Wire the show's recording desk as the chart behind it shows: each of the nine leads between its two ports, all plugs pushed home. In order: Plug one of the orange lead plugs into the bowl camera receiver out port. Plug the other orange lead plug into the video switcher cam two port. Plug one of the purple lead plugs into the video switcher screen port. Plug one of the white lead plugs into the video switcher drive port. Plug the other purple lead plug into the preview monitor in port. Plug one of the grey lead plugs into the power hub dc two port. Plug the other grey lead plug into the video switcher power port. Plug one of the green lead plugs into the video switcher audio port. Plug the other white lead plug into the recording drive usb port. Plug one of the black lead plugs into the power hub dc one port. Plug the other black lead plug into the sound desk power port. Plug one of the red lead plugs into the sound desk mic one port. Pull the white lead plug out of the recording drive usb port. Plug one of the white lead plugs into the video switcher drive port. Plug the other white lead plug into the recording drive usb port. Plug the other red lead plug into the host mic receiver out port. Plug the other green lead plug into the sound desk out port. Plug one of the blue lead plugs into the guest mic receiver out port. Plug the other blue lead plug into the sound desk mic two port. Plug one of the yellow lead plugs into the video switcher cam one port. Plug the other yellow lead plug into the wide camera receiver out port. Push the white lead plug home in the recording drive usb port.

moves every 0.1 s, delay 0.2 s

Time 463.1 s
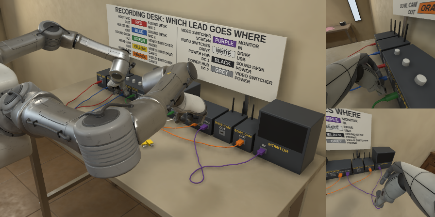C527 R521629482495591542599500512010t517532622i518569624m507547580r489543571e475578374 L449677640534590527575491435000t518460622i520439623m507451568r489454560e376592606

L504500506t502481491
L503499505t502480491
L502499505t502480491
Lt502480491i504518489
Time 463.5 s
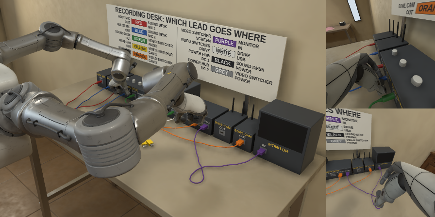C527 R521629482495591542599500512010t517532622i518569624m507547580r489543571e475578374 L451677641534590527575491435000t518460622i519439623m507451568r489454560e377592605

Lt502480491
L499499501t502480491
L499499500t502480491
Lt502480491
Lt502480491
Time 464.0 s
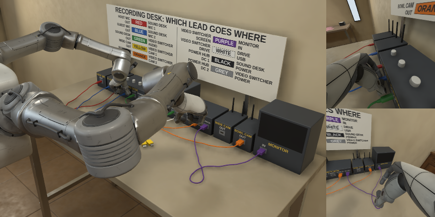C527 R521629482495591542599500512010t517532622i518569624m507547580r489543571e475578374 L451677642534590527575491435000t518460622i519439623m507451568r489454560e377592605

Lt502480491
Lt502480491
Lt501485494i503514493
L498499500t500495498i501505498
Lt500501500i499500500
Li499499500
Lt500501500
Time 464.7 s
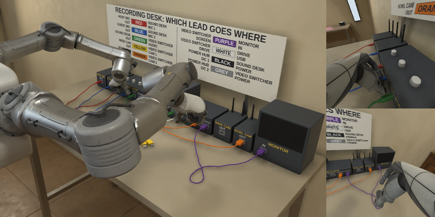C527 R521629482495591542599500512010t517532622i518569624m507547580r489543571e475578374 L451677641534590528575491435000t518461622i520439623m507451568r489454560e377592605

Lt500501500i500498500
Lt499503500i499496500
Lt499504500i499496500
Lt500503500
Lt500501500m500501505r500502505
